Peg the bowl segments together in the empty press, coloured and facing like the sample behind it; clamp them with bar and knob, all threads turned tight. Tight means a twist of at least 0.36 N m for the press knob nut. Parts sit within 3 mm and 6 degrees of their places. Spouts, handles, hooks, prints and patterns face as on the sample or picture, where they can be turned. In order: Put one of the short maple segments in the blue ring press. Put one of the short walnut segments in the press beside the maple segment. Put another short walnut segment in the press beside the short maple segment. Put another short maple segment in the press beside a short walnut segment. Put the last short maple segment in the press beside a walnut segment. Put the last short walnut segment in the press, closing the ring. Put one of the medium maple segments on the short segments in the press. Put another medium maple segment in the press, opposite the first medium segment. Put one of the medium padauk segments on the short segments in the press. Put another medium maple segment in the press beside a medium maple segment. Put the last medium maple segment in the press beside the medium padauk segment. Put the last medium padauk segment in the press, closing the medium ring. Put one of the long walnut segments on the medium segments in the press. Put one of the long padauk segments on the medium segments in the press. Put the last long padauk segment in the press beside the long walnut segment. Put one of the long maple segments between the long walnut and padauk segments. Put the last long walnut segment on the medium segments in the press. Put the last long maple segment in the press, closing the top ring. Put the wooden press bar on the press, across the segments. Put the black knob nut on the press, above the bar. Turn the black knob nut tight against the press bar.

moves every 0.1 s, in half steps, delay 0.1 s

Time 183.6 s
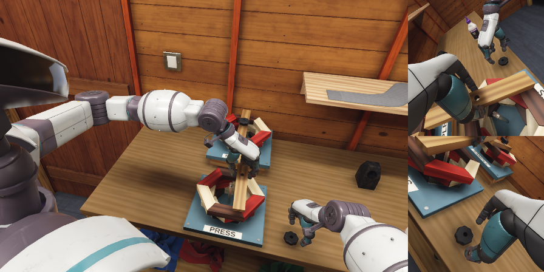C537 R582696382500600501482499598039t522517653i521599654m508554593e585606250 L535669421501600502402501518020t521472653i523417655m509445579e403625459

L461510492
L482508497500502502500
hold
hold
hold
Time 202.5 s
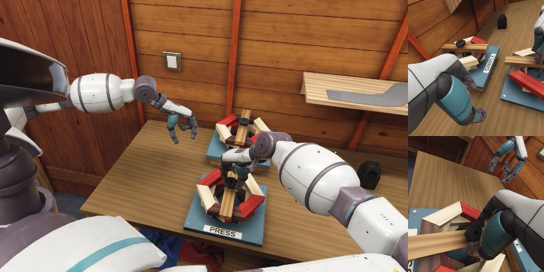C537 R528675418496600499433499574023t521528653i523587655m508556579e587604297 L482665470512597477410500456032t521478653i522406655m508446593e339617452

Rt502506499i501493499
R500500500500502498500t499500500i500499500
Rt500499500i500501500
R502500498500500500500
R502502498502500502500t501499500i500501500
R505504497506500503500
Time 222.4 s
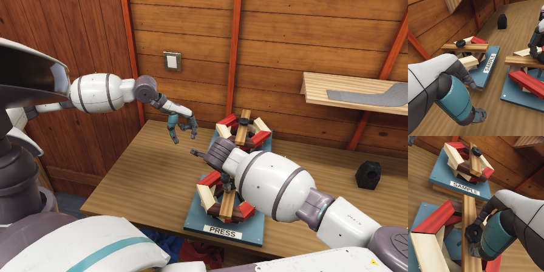C537 R528677417500600500559500581026t517526653i525590654m509556578e585612305 L482665470512597477410500456032t521478653i522406655m508446593e339618452

R498472500t503491500i497511500m500498509e502478500
R498448498i499505500m500500509e504470499
R496434491t501497500i499501500m500501506e507466497
R493414482t501499500m500501504e508456491
R489408473m500500502e507452487
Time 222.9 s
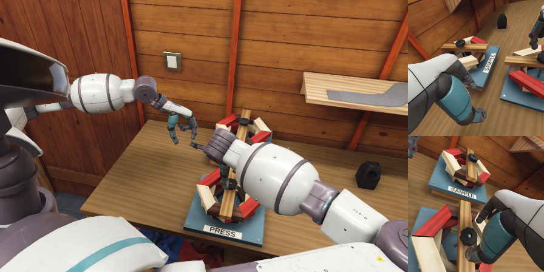C537 R527667416500600500559500581042t520515653i522602655m509554590e585606305 L482665470512597477410500456032t521478653i522406655m508446593e339618452

R486416467e507456485
R486428467m500500501e505462487
R490450476e504474491
R494466487e501482494
Re500492498
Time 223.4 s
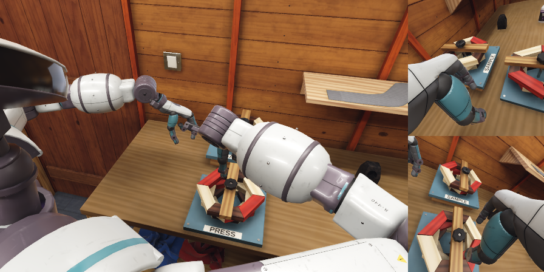C537 R524646408500600500559499581042t521515653i521601655m509554593e587595301 L482665470512597477410500456032t521478653i522406655m508446593e339617452

R500496500
hold
hold
hold
hold
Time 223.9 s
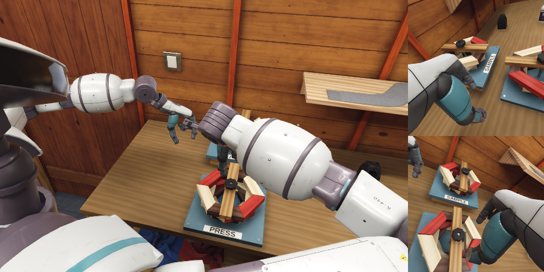C537 R524644408500600500559500581042t521515653i521601655m509554593e587594301 L483665470512597477410500456032t521478653i522406655m508446593e340617452

hold
hold
hold
hold
hold
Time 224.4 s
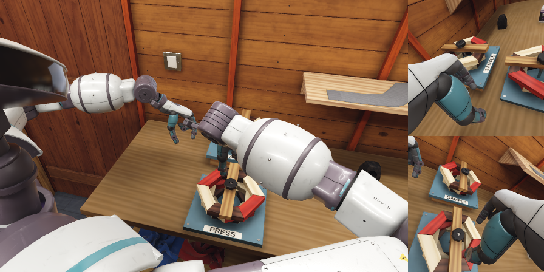C537 R524644408500600500559500581042t521515653i521601655m509554593e587594301 L482665470512597477410500456032t521478653i522406655m508446593e339617452

hold
hold
hold
hold
hold
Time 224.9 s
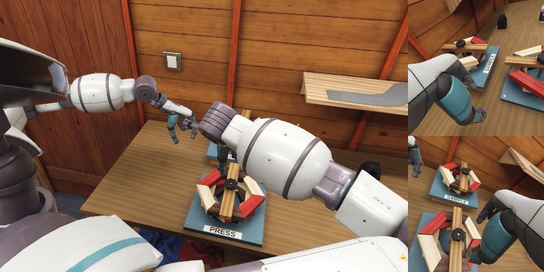C537 R524644408500600500559500581042t521515653i521601655m509554593e587594301 L482665470512597477410500456032t521478653i522406655m508446593e339617452

done
